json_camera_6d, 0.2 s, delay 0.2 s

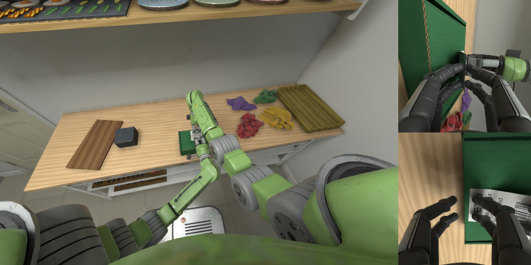R -20 -30 880, 0 55 83, 16 82 -55, 27, tips 18 -21 147, 18 21 147, -18 21 146, -18 -21 147. L -4 43 799, -22 -56 80, -8 -81 -58, 0, tips 18 8 147, 18 -8 147, -18 -9 146, -18 7 146. Base. Camera 1660, 0 -56 -83
{"right": {"position": [-0.020, -0.030, 0.880], "rotation": [0.988, -0.130, 0.085, 0.155, 0.822, -0.548], "gripper": 0.027, "thumb": [0.018, -0.021, 0.147], "index": [0.018, 0.021, 0.147], "middle": [-0.018, 0.021, 0.146], "ring": [-0.018, -0.021, 0.147]}, "left": {"position": [-0.004, 0.043, 0.799], "rotation": [-0.971, 0.198, -0.135, -0.083, -0.808, -0.584], "gripper": 0.000, "thumb": [0.018, 0.008, 0.147], "index": [0.018, -0.008, 0.147], "middle": [-0.018, -0.009, 0.146], "ring": [-0.018, 0.007, 0.146]}, "base": [0.000, 0.000, 0.000]}

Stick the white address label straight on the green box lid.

{"right": {"position": [-0.020, -0.023, 0.888], "rotation": [0.988, -0.129, 0.086, 0.155, 0.816, -0.556], "gripper": 0.027, "thumb": [0.018, -0.021, 0.146], "index": [0.018, 0.021, 0.147], "middle": [-0.018, 0.022, 0.147], "ring": [-0.018, -0.021, 0.147]}, "left": {"position": [-0.004, 0.044, 0.798], "rotation": [-0.971, 0.197, -0.135, -0.082, -0.807, -0.584], "gripper": 0.015, "thumb": [0.018, 0.016, 0.147], "index": [0.018, -0.016, 0.147], "middle": [-0.018, -0.021, 0.146], "ring": [-0.018, 0.015, 0.147]}, "base": [0.000, 0.000, 0.000]}
